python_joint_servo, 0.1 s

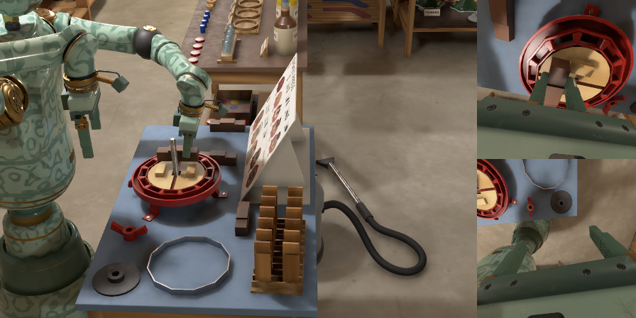R joints 24 128 2 126 164 -103 61, 303 -367 1182, 0 0 -100, 0 -100 0, 110. L joints 87 4 -88 72 -130 114 24, 477 -13 924, -17 2 -99, -11 -99 -1, 29. Torso joints 323. Base. Camera 602 -1648 1915, 1 85 -53, 100 -4 -4
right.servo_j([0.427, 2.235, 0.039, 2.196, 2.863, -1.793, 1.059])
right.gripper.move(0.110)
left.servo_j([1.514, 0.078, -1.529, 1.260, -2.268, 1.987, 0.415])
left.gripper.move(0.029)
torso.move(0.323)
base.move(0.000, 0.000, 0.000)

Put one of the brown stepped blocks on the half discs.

left.servo_j([1.497, 0.072, -1.535, 1.247, -2.274, 1.970, 0.417])
left.gripper.move(0.019)
